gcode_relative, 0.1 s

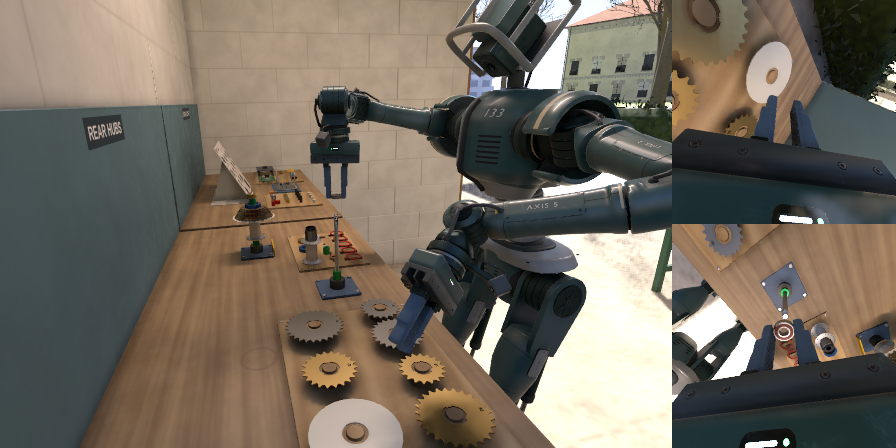R 471 -18 245, 0 1 -100, 95 -30 0, 24. L 484 420 130, 66 38 -64, 56 32 77, 18. Base. Camera 682 866 453, -22 -93 -30, -97 24 -2

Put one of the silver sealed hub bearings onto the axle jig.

T1 G91 G1 X0.0 Y-0.7 Z-6.7 A0.0 B0.0 C0.0 S0.5
